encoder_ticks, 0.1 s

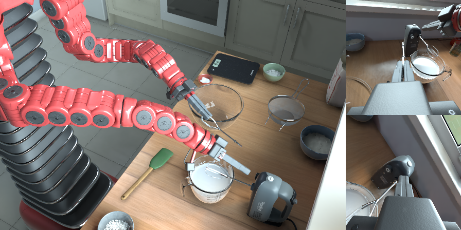R joints 31 31 -29 -3 -31 -9 -7, 885 -7 211, 83 16 -53, 50 -62 60, 0. L joints 1 5 29 32 54 -19 31, 692 143 212, 88 -27 -40, -21 -96 19, 3. Torso joints 746. Camera 993 -648 1093, -33 61 -72, 88 48 0
2397,2396,1715,2019,1697,1945,1967,0,2064,2109,2382,2409,2661,1831,2395,3,746

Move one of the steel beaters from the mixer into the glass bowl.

2396,2397,1715,2018,1702,1946,1966,0,2232,2143,2356,2390,2969,1788,2040,0,745
